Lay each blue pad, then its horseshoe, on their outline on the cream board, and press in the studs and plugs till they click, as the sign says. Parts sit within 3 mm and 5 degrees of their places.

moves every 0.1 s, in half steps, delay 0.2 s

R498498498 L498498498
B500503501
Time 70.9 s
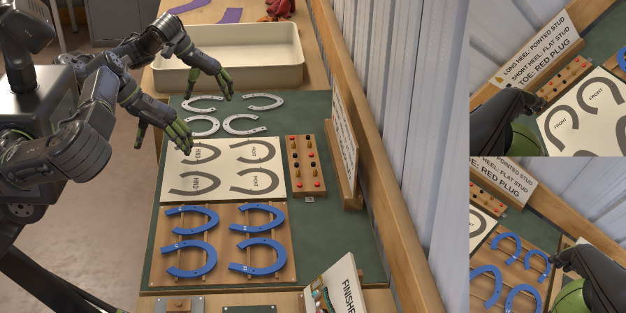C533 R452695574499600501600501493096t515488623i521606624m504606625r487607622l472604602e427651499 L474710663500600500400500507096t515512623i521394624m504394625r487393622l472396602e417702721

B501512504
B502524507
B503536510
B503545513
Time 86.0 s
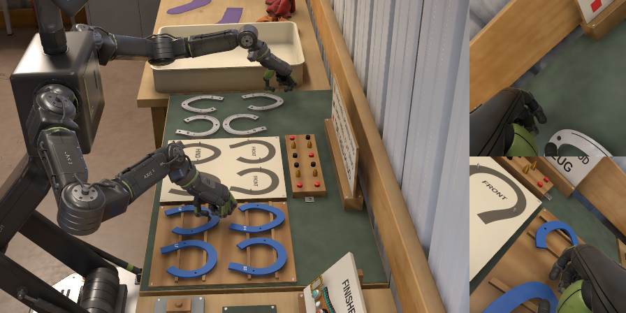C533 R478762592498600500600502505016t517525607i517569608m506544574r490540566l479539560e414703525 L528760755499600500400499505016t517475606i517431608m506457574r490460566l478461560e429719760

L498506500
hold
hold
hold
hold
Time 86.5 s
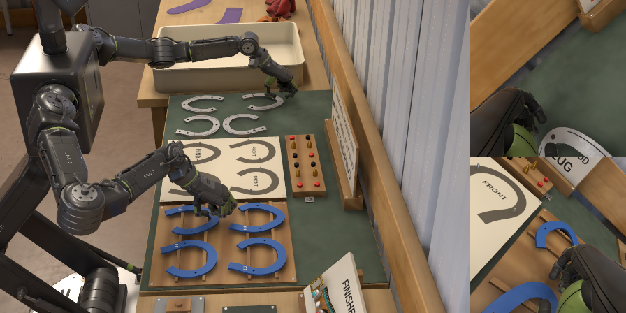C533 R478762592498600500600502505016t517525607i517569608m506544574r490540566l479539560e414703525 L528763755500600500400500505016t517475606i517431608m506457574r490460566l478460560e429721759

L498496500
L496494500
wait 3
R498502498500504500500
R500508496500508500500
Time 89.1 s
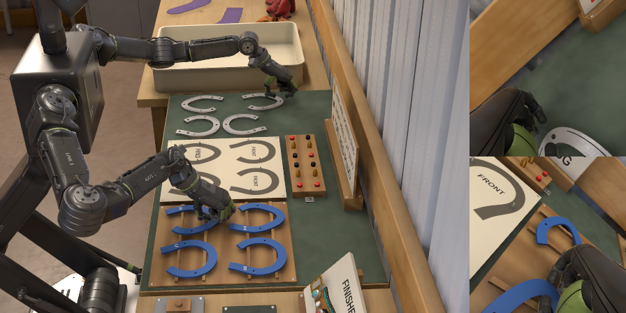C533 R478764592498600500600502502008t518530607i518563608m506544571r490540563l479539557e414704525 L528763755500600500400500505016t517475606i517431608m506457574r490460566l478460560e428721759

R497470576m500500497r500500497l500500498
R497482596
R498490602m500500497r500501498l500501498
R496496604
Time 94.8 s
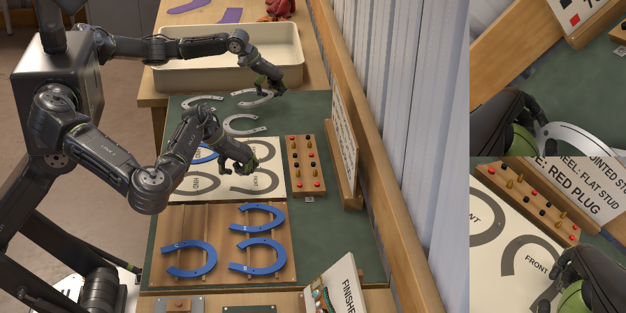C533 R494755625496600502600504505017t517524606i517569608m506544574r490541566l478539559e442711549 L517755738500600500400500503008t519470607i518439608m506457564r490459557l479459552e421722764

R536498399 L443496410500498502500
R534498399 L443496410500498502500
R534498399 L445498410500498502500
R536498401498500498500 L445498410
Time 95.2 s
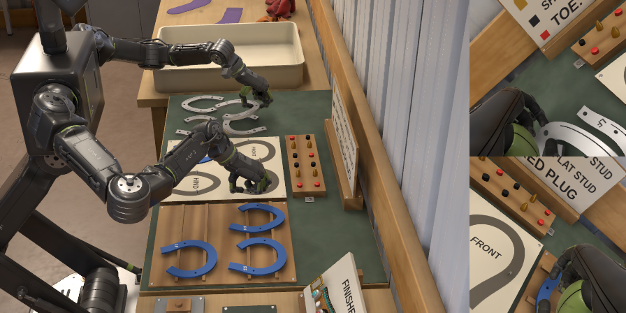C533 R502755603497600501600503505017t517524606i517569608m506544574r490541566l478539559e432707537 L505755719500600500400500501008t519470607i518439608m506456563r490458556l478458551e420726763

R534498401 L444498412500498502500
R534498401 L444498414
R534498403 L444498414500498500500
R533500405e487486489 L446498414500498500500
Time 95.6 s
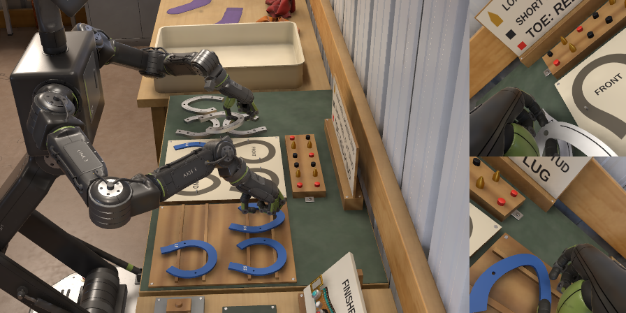C533 R510755581497600501600502505017t517524606i517569608m506544574r490541566l478539559e425704532 L493755699500600500400500499008t519470607i518439608m506456563r490458556l478458551e423732755

R531502409498500498500 L448500419500498502500
R528504418 L453502425500498502500
R517520447 L465512446e514516461
R508530479 L479522472
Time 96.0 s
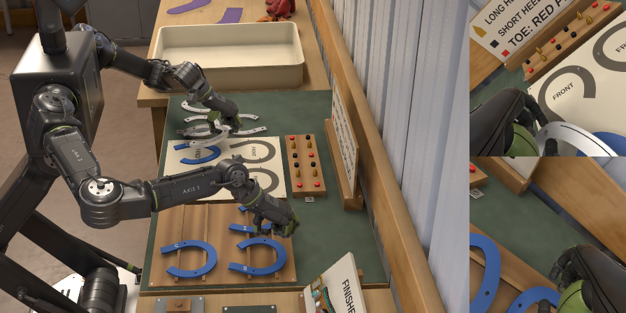C533 R518756560498600500600502505017t517524606i517569608m506544574r490541566l478539559e424702530 L481755680500600500400500498008t519470607i518439608m506456563r490458556l478458551e428738743

R500522496 L489516491
hold
Lt498488493m500499500r500499500
hold
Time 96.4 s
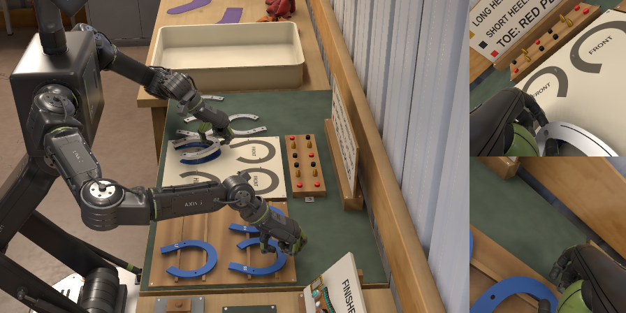C533 R520761555498600500600502505017t517524606i517569608m506544574r490541566l478539559e424704531 L478759674500600501400500497008t519470607i518439608m506456563r490458556l478458551e428739741

hold
hold
R500496504 L500498502
R499496506
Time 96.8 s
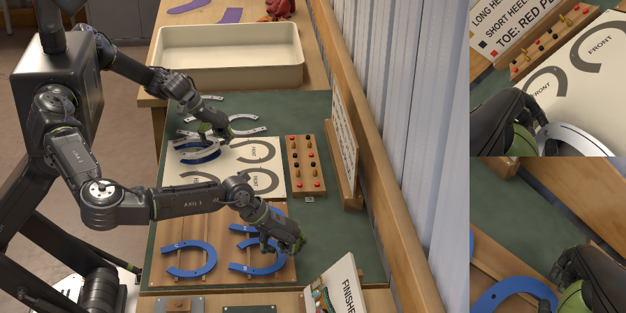C533 R520761555498600500600502505017t517524606i517569608m506544574r490541566l478539559e424704531 L478759674500600500400500498009t518470607i518438608m506455563r490457556l478458551e428739741

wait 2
L498498502
hold
R498500502500502500500 L498500502500500504500
R498506504500506500500 L500504502499502508500
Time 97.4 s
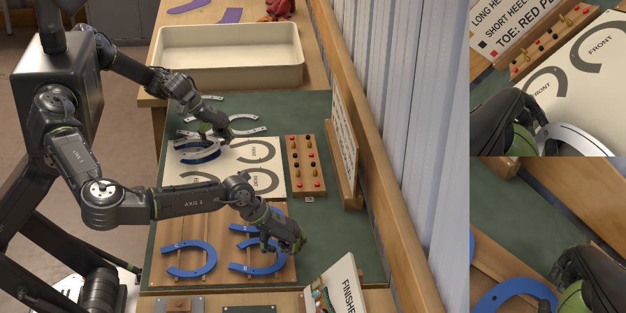C533 R520761555498600500600502505017t517524606i517569608m506544574r490541566l478539559e424704531 L478759674500600500400500498009t518470607i518438608m506455563r490457556l478458551e428739741

R498512504 L500506502499504510500
R498514504 L500508502499504510500
R498510502 L500508502501502508500
L498506502
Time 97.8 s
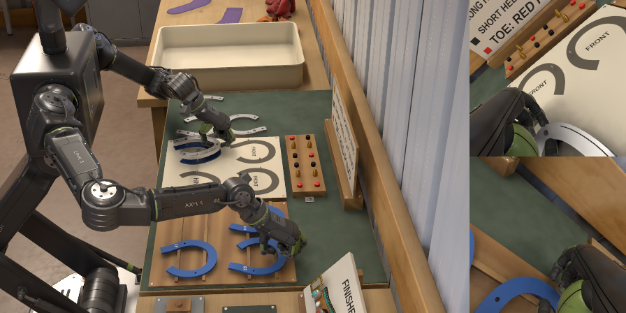C533 R520764556498600500600502502017t517524606i517569608m506544574r490541566l478539559e424705531 L478761675494600500400494500009t518470607i518438608m506455563r490457556l478458551e429739741

L498506502
L498512502
L498514502
hold
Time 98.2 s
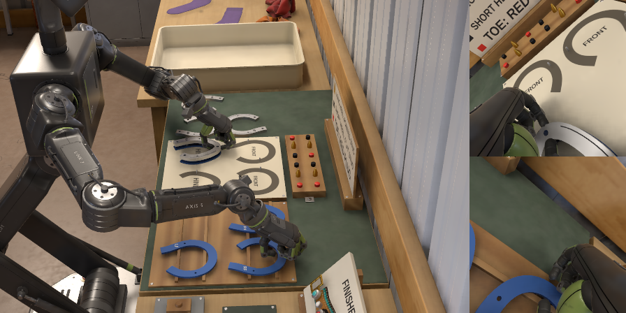C533 R520765556498600500600502502017t517524606i517569608m506544574r490541566l478539559e424705531 L478764675492600501400492500009t518470607i518438608m506455563r490457556l478458551e428740741

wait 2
R500496500t500505500i500495500 Lt499494497i501506498
L498498502t500499500i500501500
Ri500495500 Lt500502500i500498500
Ri500495500 Lt500505501i500496500
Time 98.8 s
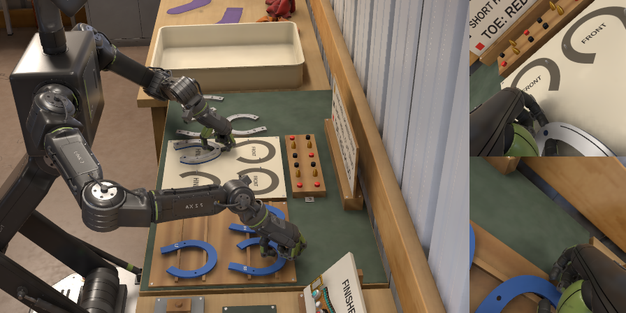C533 R520765556498600500600502502013t517527606i517567608m506544574r490541566l478539559e424705531 L478764675492600501400492500009t518470608i518438608m506455563r490457556l478458551e428740741

Rt500501500i500495500 L500496502t499507500i499493500m500501503r500501502l500501501
Rt500502500i500495500 L500492502t499504499i499494500m500501507r500503503l501503503
Rt500499500i500499500 L497476506500498500500t499501499m500502507r500502506l500501504
Rt500501499i500498498m500500499r500500499l500500499 L494462518500494498500t500499499i500499500m500501507l500501503
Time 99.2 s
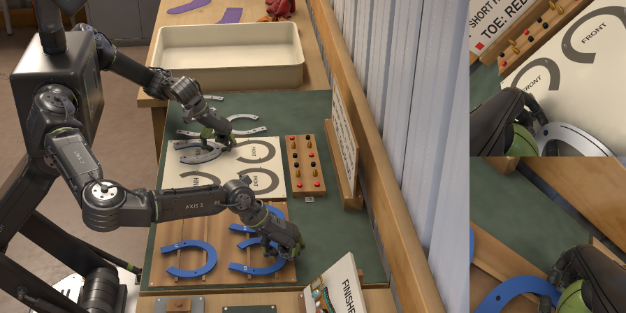C533 R520764556498600500600502502008t517529606i518562608m506543574r490541566l478539559e424705531 L478764675492600501400492500017t517476608i517433608m506456565r490458557l478459551e428740741

Rt501503498i501497497m500500497r500500497l501501498 L492464545500484498500t500499499r500500503l500499504
R498494502i501497498l501500497 L491474575500474496500m500499503r500500502l501501504
R498476504t500504499i501495498m500500497r500500497l501500497 L487486591500468496500r500500502l501501504e466488555
R499458512i501494498m500500497r500500497 L486492597500466496500t500499500m500500501r500500502
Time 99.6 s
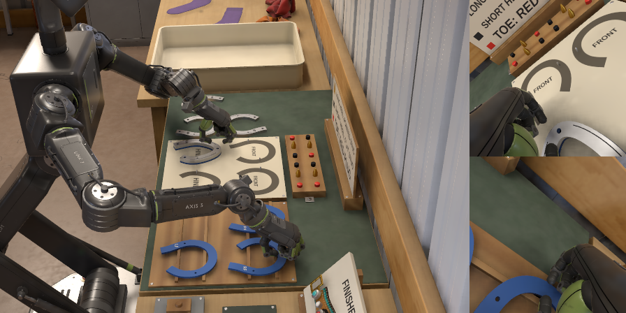C533 R520765555498600500600502502007t518530606i518562608m506544572r490541564l479539558e424705531 L477758681493600500401493491017t517476607i517431608m506457573r490460562l478460556e426738746

R498460542t500505498i501493498m500500497r500500497l500500498 L486496597500466496500r500500502
R497470574t500506497i501493497m500500497r500500497l500501498 L486498597502464496500r500500502
R497482594 L487500595502466496500
R498490600m500500497r500501497l500501498e535504528 L489502593502466496500
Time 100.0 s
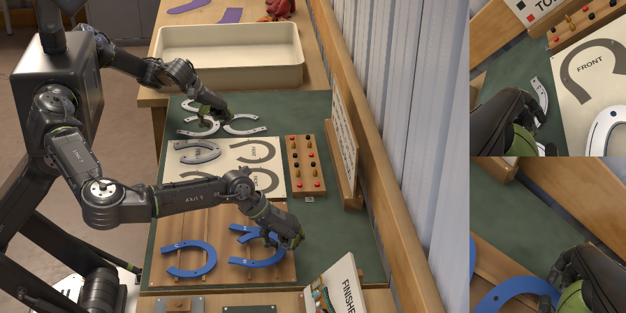C533 R520758562498600500600502502007t518530607i518561608m506544568r490540561l479539555e426704532 L474756702496600499406496466017t517475606i517431608m506457574r490460565l479461559e416735758

R496496604 L487508589502468496500
R496496604t500506496m500500497r500501498l500501498 L488516577500472498500
R496498604 L492530545500484498500
R496496604i501493497m500501498r499501498 L496538516
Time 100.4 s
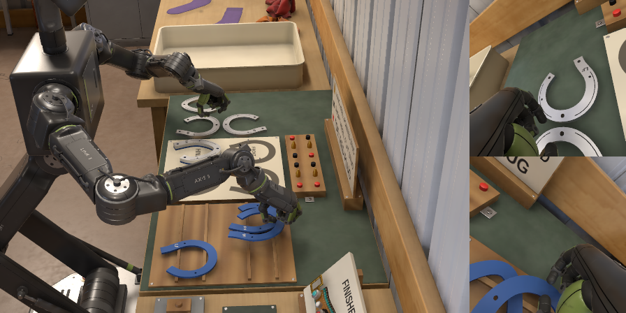C533 R520756583498600500600502502007t518530607i518561608m506544565r490541558l479540553e434706539 L472758722499600500417499444017t517475606i517431608m506457574r490460566l479461560e405731767

R496498602e545508551 L498526502e494502501
R496498604e545506557 Le502498502
R496498602e542508560 L500498498500500500500
R496496602 L498496500
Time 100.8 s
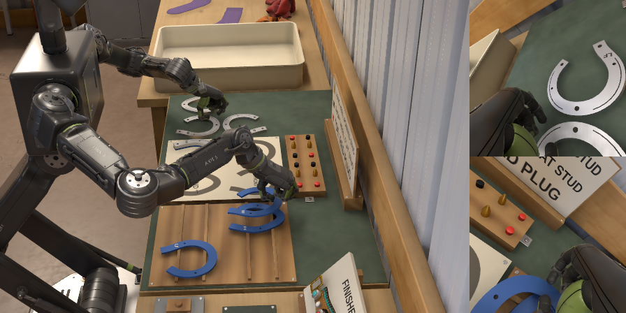C533 R519756606498600500600502502008t518530607i518561608m506545563r490542556l478541551e444708550 L472764726500600500420500440017t517475606i517431608m506457574r490460566l479461560e402731768

R496498598
R495502590500498500500
R496510566
R496518538 L498498498
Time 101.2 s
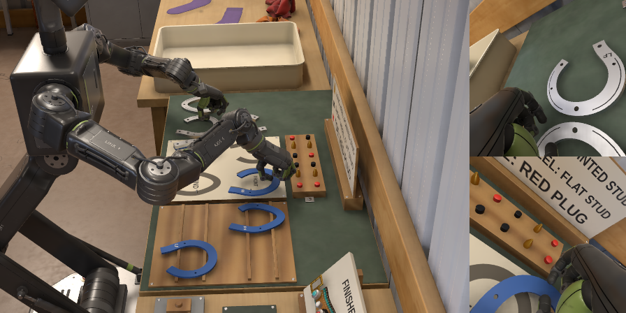C533 R519756628498600500600502502008t518530607i518561608m506545563r490542556l478541551e452711565 L472764726500600500420500440017t517475606i517431608m506457574r490460566l479461560e403731768

R498514516
hold
hold
hold
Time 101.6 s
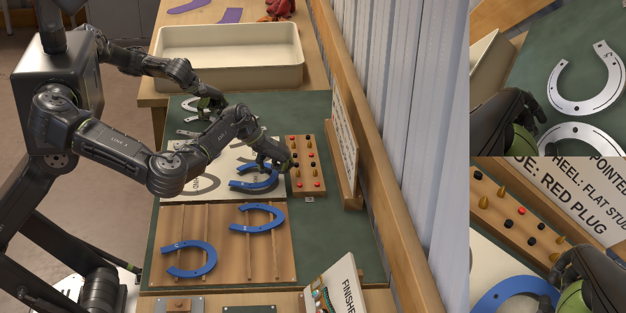C533 R519759636498600500600502503008t518530607i518561608m506545563r490542556l478541551e453712569 L472764726500600500420500440017t517475606i517431608m506457574r490460566l479461560e403731768

hold
hold
R498498496 L498498496
hold
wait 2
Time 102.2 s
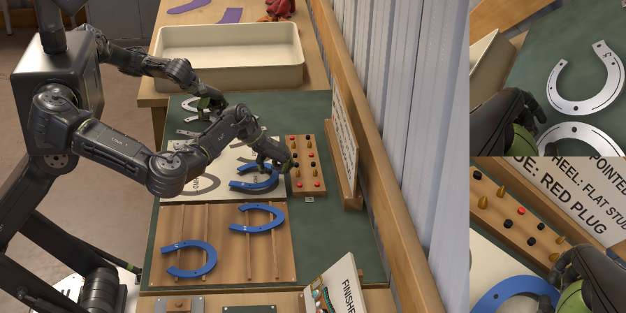C533 R519759635498600500600502503008t518530607i518561608m506545563r490542556l478541551e453712569 L472764726500600500420500440017t517475606i517431608m506457574r490460566l479461560e403732768

R498500498504498504500 L500502500500496500500
R498502498505496511500 L500508500
R500504498507496513500 L500520500
R500502498507496511500 L498528500500498500500
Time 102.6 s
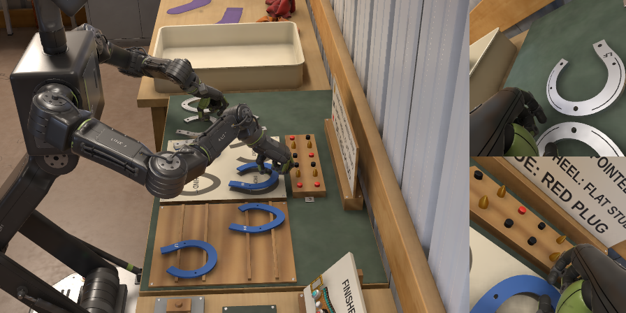C533 R518760635494600502600506505008t518530607i518561608m506545563r490542556l478541551e453712569 L472765726500600500421500439017t517475606i517431608m506457574r490460566l479461560e403732768

R498504498 L498520500
R498504498 L498504498
R498508500
R498512500
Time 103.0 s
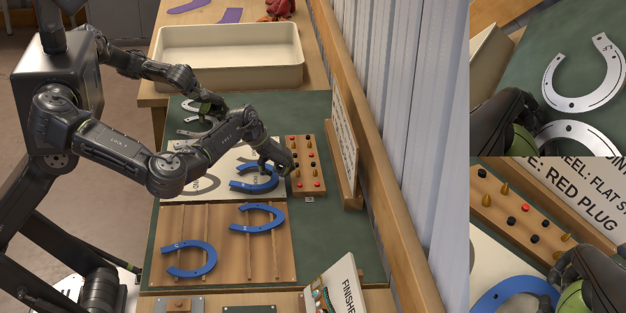C533 R518761635489599505599510507008t518530607i518561608m506545563r490542556l478541551e453713569 L472769726500600500422500438016t517475606i517431607m506457574r490460566l479461560e402733767

R498514500
R498514498t499507496i501493498r500501500l500501499e500500500
R498508498
hold
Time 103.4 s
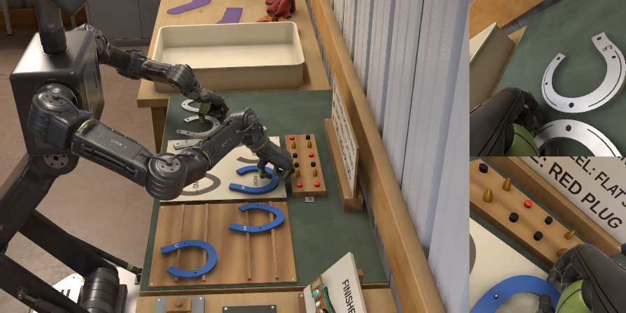C533 R518764635489599504599510507008t518530607i518562608m506545563r490542556l478541551e453714569 L472769726500600500422500438016t517475606i517431607m506457574r490460566l479461560e402733767

hold
Rt500503498i501496499 Lt500495500i500504501
R498498498t501500500i500499500 L496500498
Rt500498500i500502500 Li500505501
Rt499495500i499505500 Lt500499500i500505500
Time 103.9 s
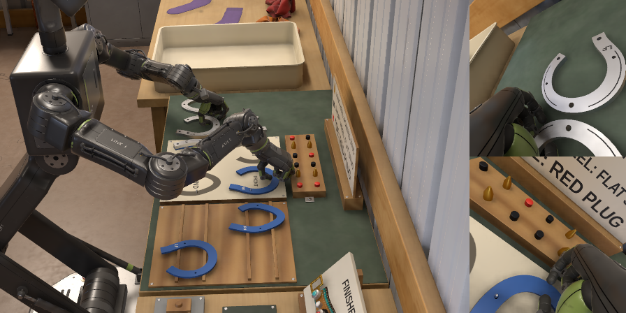C533 R518765635490599504599510506008t518530607i518562609m506545563r490543556l478542551e453713569 L472769726500600500422500438013t517473607i517433607m506457574r490460566l479461560e402733767

R498496500t499493500i499509500m500499503r500499502l500499502 Lt500503500i501505500
R498490498t499496499i499507499m500500506r500500504l501498503 Lt500503500i500501500
R498474496i499507499m500500506r500499504l501498506 Lt501497498i501503498m500500499r500500499l500500499
R495460487m500500506r500498507l500499503 Lt501491496i501507496m500500497r500500497l501500497
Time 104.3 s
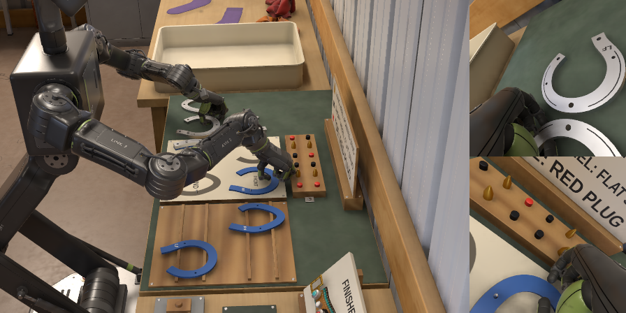C533 R518764635489599504599510507015t517524607i517566608m506544565r490542557l478541552e453713569 L472769726500600500421500438011t517472607i518438608m506457574r490460566l479461560e402733767

R480460462t500501500i500501500m500499505l501498503 Lt501488495i502510495
R466468432500500498500i500498500m500499504l501499503 L498496500t501490496m500500497r500500497l501499497
R456482413498500498500r500500502 L496480500t501489496i502511496m500500497r500500497l501500497
R453492407498500498500 L498458498m500500497l500500498
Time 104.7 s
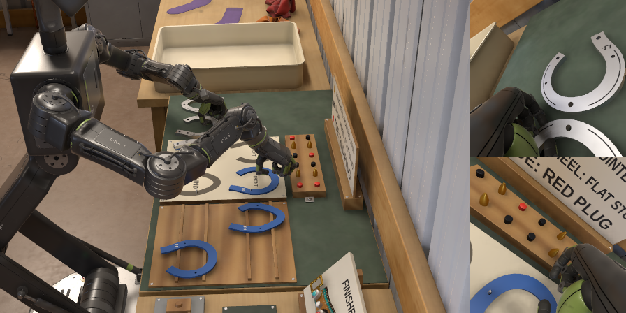C533 R516757630490599504599510506018t517524606i517571607m506543572r490540564l478539557e450710560 L472769726500600500421500438008t518470606i518438607m506457571r490460563l479461557e402733767

R453496405498500498500l500500501e442486416 L505442486m500500497r500500497l500500498
R453498407498500498500l500500501e437482422 L515438473
R451498405498500498500e429484425 L527452450t501489494i502511494m500500497r500499497l500499498
R451498405e423482428 L539470429
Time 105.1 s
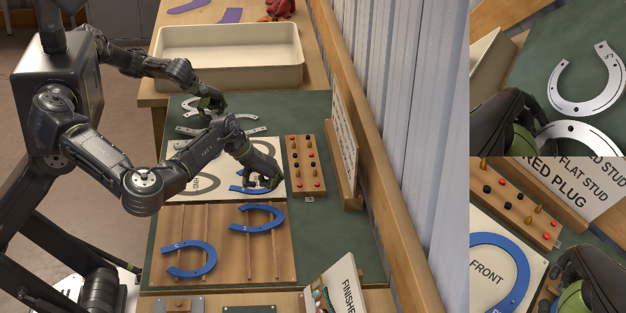C533 R506756610493600503600507506016t517525606i517569607m506543574r490540566l479539559e437708542 L473761724500600500422500438008t518470607i519438608m506457567r490460560l479461554e407733765

R453500405498502498500e422476436 L544484416m500500497r500499498l500499498e588500438
R453500405 L547490412e591470449
R451498407498500498500 L547494414e585464448
R451496407498500498500 L549496412t500489494m500499499r499499499l500499499e576472437
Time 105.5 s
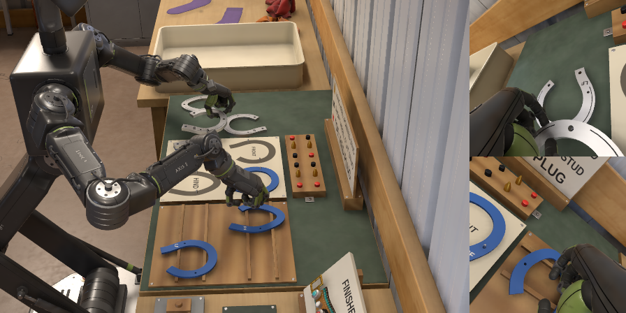C533 R496756589495600502600505505016t517525606i517569607m506543574r490540566l478539559e420703528 L481755708500600500421500438008t518470607i519438608m506457564r490459557l479460552e426732753

R451498407498502498500 L547498412e564486426
R453500407498502498500 L547498412498502500500e554492419
R454502415498500498500 L547498412m500499500r500498499e546492416
R459506424498500498500 L549496412
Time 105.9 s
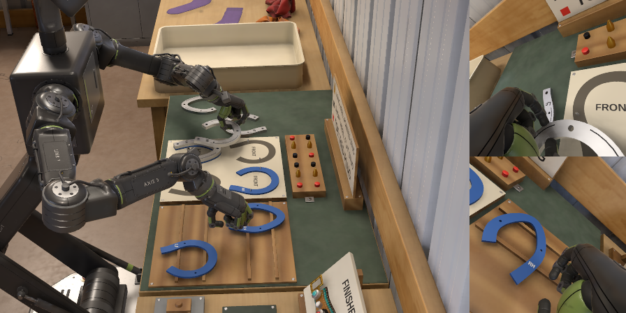C533 R486756568497600501600503504016t517525606i517569607m506543574r490540566l479539559e400694519 L492755689499600500421500438008t518470607i519438608m506456563r490458556l478459551e441728737

R473518449 L549496412e540474416
R486530477 L547498414e544452424
R494522495 L548498416e538448421
R498506502 L548498416e525460412
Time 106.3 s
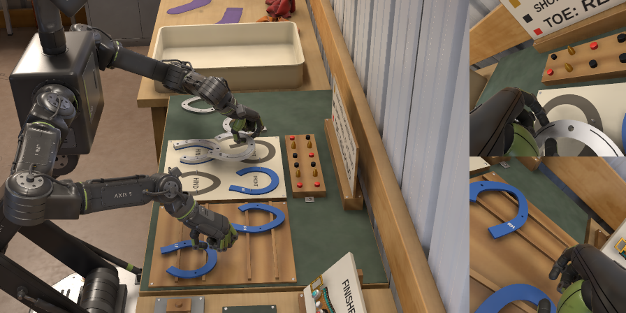C533 R479759554498600500600502504016t517525606i517569607m506543574r490540566l479539559e390689518 L503755669499600500421500439009t518470607i519438608m506455563r490457556l478458551e450722718

R498496502500500498500 L542500418e517462409
L537504425e514454415
L527514450e508462440
L514524475e503480466
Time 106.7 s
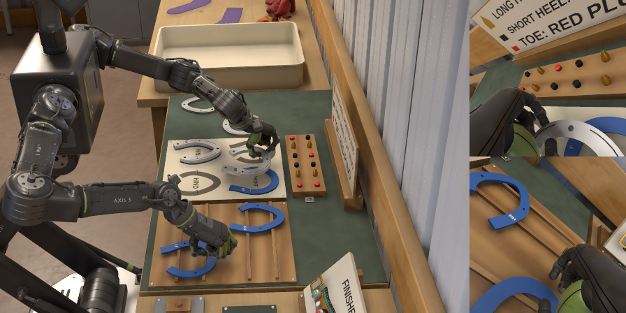C533 R478762553498600500600502504016t517525606i517569607m506543574r490540566l479539559e390689518 L513756650499600501421500439009t518470607i519438608m506455563r490457556l478458551e454712699

L505520494e502494484
hold
hold
hold
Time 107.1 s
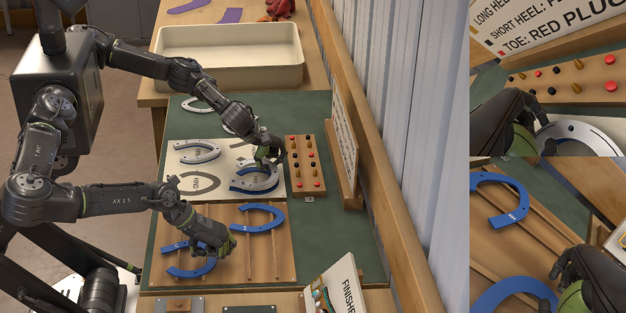C533 R478761554498600500600502504016t517525606i517569607m506543574r490540566l479539559e390689518 L517760645500600500421500439009t518470607i519438608m506455563r490457556l478458551e455710695

hold
hold
R500498504 L498496504
L495496506
hold
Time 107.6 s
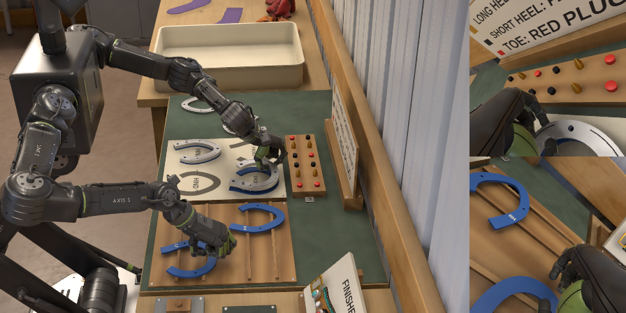C533 R478762554498600500600502504016t517525606i517569607m506543574r490540566l479539559e390689518 L517760645500600500421500439009t518470607i519438608m506455563r490457556l478458551e455710695

hold
hold
R498502504500502500500 L498500502496500502500
R497506506500504500500 L498502502492500501500e503494508
R495512506 L500504504490498501500e503494512
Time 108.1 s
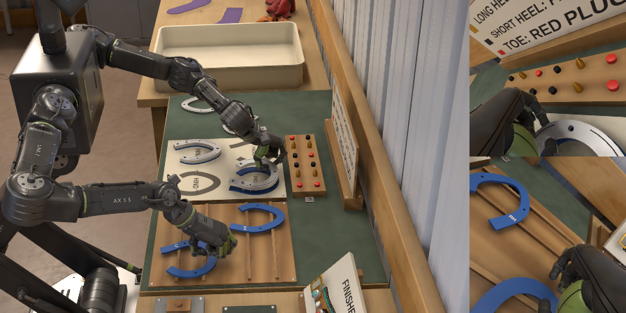C533 R479762554499600500600501504016t517525606i517569607m506543574r490540566l479539559e391689518 L516760645500600500421500439009t518470607i519438608m506455563r490457556l478458551e455710696

R496512504 L500504502490498501500
R498506502 L496504502e501494506
L496504502496500500500e504490502
R498498502 L498508502e502494500
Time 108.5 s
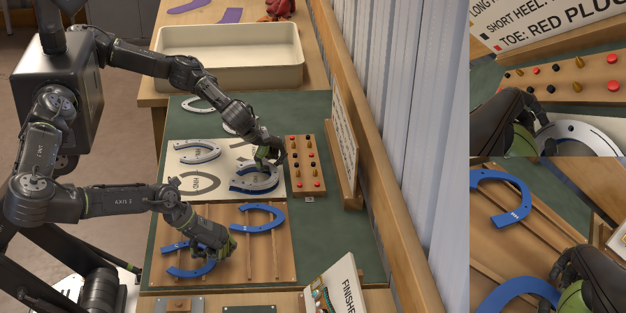C533 R478764555498600500600502503016t517525606i517569607m506543574r490540566l479539559e392690518 L516762645499600493421495438009t518470607i519438608m506455563r490457556l478458551e455709699

L498514502e500500496
L498508502e501498494
hold
hold
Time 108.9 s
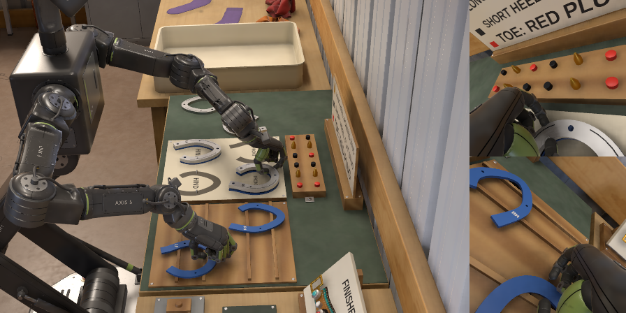C533 R478765555498600501600502503016t517525606i517569607m506543574r490540566l479539559e392690518 L517764645500600493421495438009t518470607i519438608m506455563r490457556l478458551e456708699

hold
R498498500t500505500i500495500 L498498502500500500500t500494497i500506498
Lt499500500i500501500
R498496500498502500500i500495500 Lt500502500i500498500
Ri501495500 L498496502t500505500i500496500
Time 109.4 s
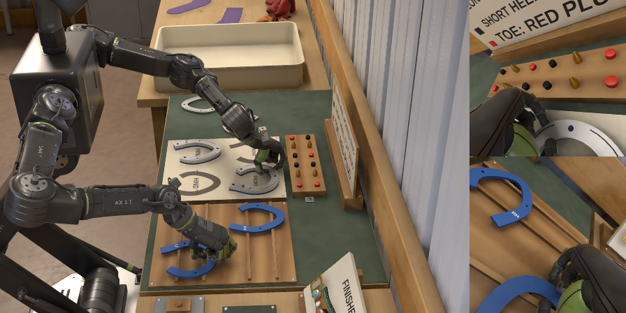C533 R478765554498600501600502503012t517527606i517567608m506543574r490540566l479539559e392690518 L516764645500600493421495438009t518470607i519438608m506455563r490457556l478458551e456708699

R500496502500500500500i500495500 Lt500507501i500493500m500501503r500501502l500501501
Rt501502500i501495500 L498490502t499504499i498494500m500501507r500504503l501502505
Rt500499499i500499499 L498470504500502500500t499501499i498497500m500502507r500501505l500501504
Rt500502498i500498498m500501499r500500499l500501499 L497450506500504500500m500500506r500501503l501502504
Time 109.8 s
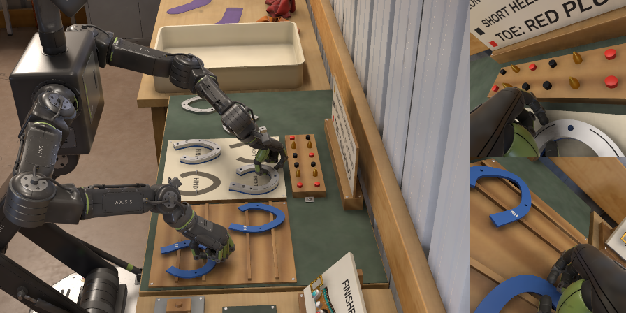C533 R478764554498600500600502502008t517530607i518562608m506543574r490540566l479539559e392690518 L516764645500600493421495438017t518476608i519433608m506456565r490458557l478459551e456708699

Rt501505497i501496497m500500497r500500497l501500497 L492446515500516500500m500500504r500499505l501501504
Rm500500497l501501497 L488456525500528500500t500499500m500500503l501501504
Rt500506498i501493498m500500497r500500497 L487472533500534500500m500500502r500499503
Rt500505498m500500497r500500497l501501498 L487484533500536500500r500500502
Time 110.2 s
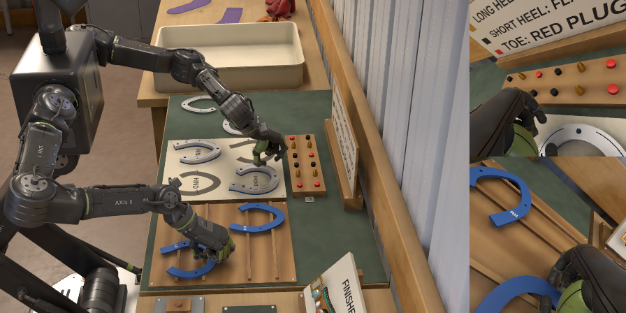C533 R479764554498600500600502502007t518530606i518562607m506543572r490540564l479539557e392690518 L516755647499600493416495445018t517476607i517431608m506456572r490459562l479461557e457704706

Rm500500497l500500498 L487494533500538500500e496490564
Rm500500497r500500497l500500498 L485498531498538500500e492494563
L485498533498538500500r500501501
Ri501493496m500500497r500501497l500501498 L487496533500538500500
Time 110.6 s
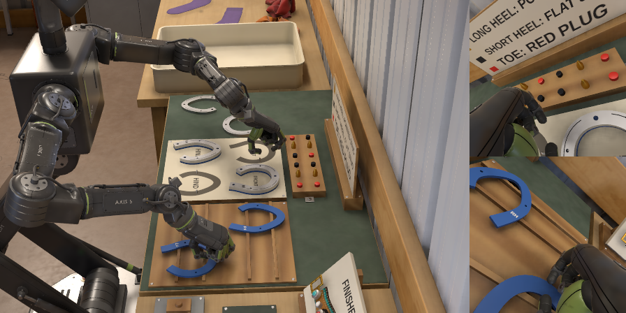C533 R479764554498600500600502502007t517531607i518562608m506543568r490540561l479540555e392690518 L513752654497600494405495470017t517475607i517431608m506456574r490459565l479461559e456703721

R498500502 L487498533500538500500
L485498531500538502500
Rm500501498r500501498l500501498 L485498533500538502500
L487498533498538500500
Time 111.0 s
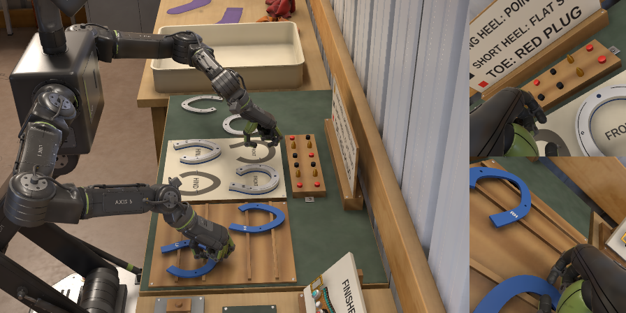C533 R478764554498600500600502502007t518531607i518562608m506543565r490541558l478541552e392690518 L510752660495600495400495499017t517475607i517431608m506456574r490460566l479461559e452703734

L487498533498538500500
R498496502m500501499r499501499 L487498531500538500500e480492542
R498478504 L487498531500538500500e480488540
R501460512 L487498533500538500500
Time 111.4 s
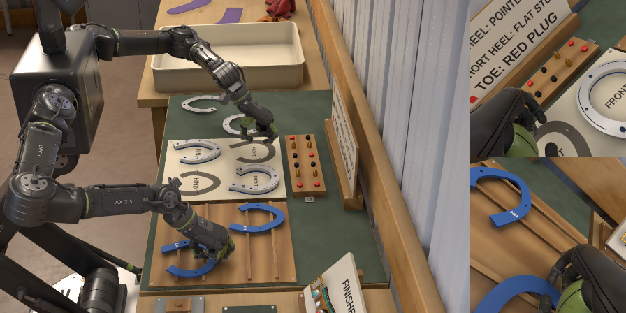C533 R478764554498600500600502502007t518531607i518562608m506544563r490542556l478542551e392690518 L508752667493600496404495527017t517475607i517431608m506456574r490460566l479461559e448702744

R512458541 L485498533500538500500
R523468573 L485498533498538500500
R529482591 L487498533498538500500
R531490597 L489498533500538500500
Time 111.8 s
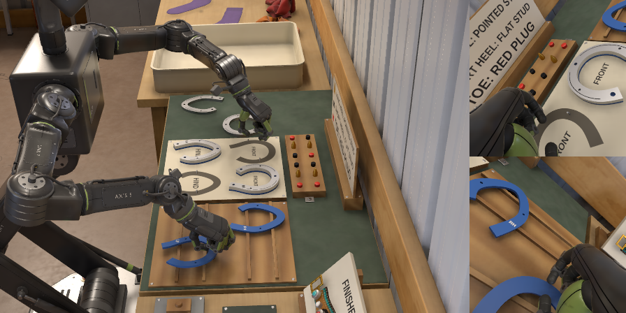C533 R480758560498600500600502502008t518530607i518562608m506545562r489542556l478542551e396692518 L505752674493600498416495554017t517475607i517431608m506456574r490460566l479461559e443701752

R530494599 L487498531500538500500
R530496599e587540539 L485498531500538500500
R530496601e590536547 L487496533500538498500
R530496603e587534553 L487496533500538498500
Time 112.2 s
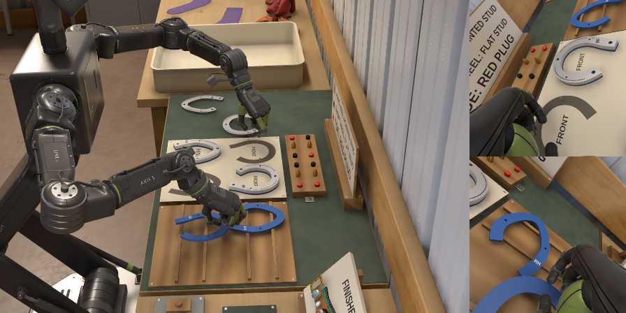C533 R487756581498600500600502502008t518530607i518562608m506545562r489542556l478542551e413702525 L502752681492600500434495575017t517475607i517431608m506456574r490460566l479461559e440701756

R528498603 L485500533500538500500
R530498601 L485498531500540500500
R530498599 L487498533500540500500
R530496599 L487496533498538500500
